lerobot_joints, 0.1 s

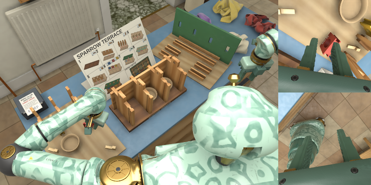R joints 107 65 -96 112 -120 115 10, 414 -322 265, 1 0 -100, -1 -100 0, 44. L joints 74 74 -80 132 113 -120 -110, 338 354 164, 4 23 -97, 47 86 22, 26. Torso joints 425. Base. Camera -79 210 1005, 55 -8 -83, -14 -99 0
{"right_j1.pos": 107.2, "right_j2.pos": 65.1, "right_j3.pos": -96.0, "right_j4.pos": 112.2, "right_j5.pos": -120.5, "right_j6.pos": 114.6, "right_j7.pos": 9.6, "right_grip.pos": 40, "left_j1.pos": 74.4, "left_j2.pos": 74.1, "left_j3.pos": -79.6, "left_j4.pos": 132.0, "left_j5.pos": 112.6, "left_j6.pos": -120.2, "left_j7.pos": -109.9, "left_grip.pos": 23, "t1.pos": 425.3, "forward.pos": 0.0, "left.pos": 0.0, "turn_left.pos": 0.0}

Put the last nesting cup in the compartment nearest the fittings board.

{"right_j1.pos": 107.2, "right_j2.pos": 65.0, "right_j3.pos": -96.1, "right_j4.pos": 112.2, "right_j5.pos": -120.6, "right_j6.pos": 114.6, "right_j7.pos": 9.6, "right_grip.pos": 40, "left_j1.pos": 67.7, "left_j2.pos": 81.0, "left_j3.pos": -79.6, "left_j4.pos": 130.1, "left_j5.pos": 103.1, "left_j6.pos": -110.1, "left_j7.pos": -117.6, "left_grip.pos": 23, "t1.pos": 425.3, "forward.pos": 0.0, "left.pos": 0.1, "turn_left.pos": 0.0}
